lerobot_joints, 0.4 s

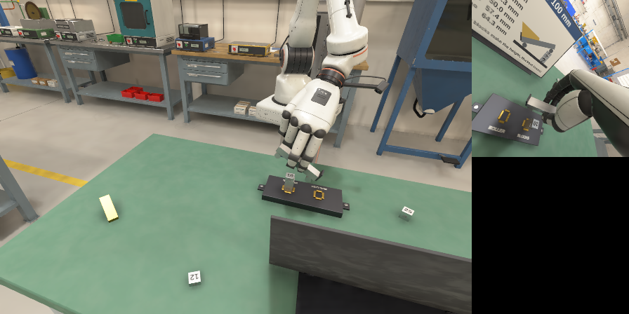R joints -38 8 122 -67 38 61, 543 250 147, 5 -20 -98, 99 13 3, 19, tips 21 45 176, 34 85 178, 9 86 177, -14 61 80, -31 59 73. Torso joints 582. Base. Camera 1060 419 494, -68 -49 -55, -59 81 1
{"j1.pos": -37.8, "j2.pos": 8.2, "j3.pos": 121.7, "j4.pos": -67.0, "j5.pos": 38.2, "j6.pos": 61.3, "grip.pos": 14, "thumb_x.pos": 20.7, "thumb_y.pos": 45.3, "thumb_z.pos": 176.0, "index_x.pos": 33.5, "index_y.pos": 85.1, "index_z.pos": 178.1, "middle_x.pos": 8.6, "middle_y.pos": 85.9, "middle_z.pos": 177.4, "ring_x.pos": -14.3, "ring_y.pos": 61.1, "ring_z.pos": 79.7, "little_x.pos": -30.9, "little_y.pos": 59.2, "little_z.pos": 72.6, "t1.pos": 582.0, "forward.pos": 0.0, "left.pos": 0.0, "turn_left.pos": 0.0}

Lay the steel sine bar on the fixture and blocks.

{"j1.pos": -43.0, "j2.pos": 10.6, "j3.pos": 126.5, "j4.pos": -76.6, "j5.pos": 33.5, "j6.pos": 70.4, "grip.pos": 3, "thumb_x.pos": 24.3, "thumb_y.pos": 74.1, "thumb_z.pos": 165.5, "index_x.pos": 30.7, "index_y.pos": 68.3, "index_z.pos": 172.2, "middle_x.pos": 8.0, "middle_y.pos": 72.3, "middle_z.pos": 171.1, "ring_x.pos": -14.5, "ring_y.pos": 61.5, "ring_z.pos": 79.3, "little_x.pos": -30.0, "little_y.pos": 58.8, "little_z.pos": 73.4, "t1.pos": 582.2, "forward.pos": 0.0, "left.pos": 0.1, "turn_left.pos": 0.0}
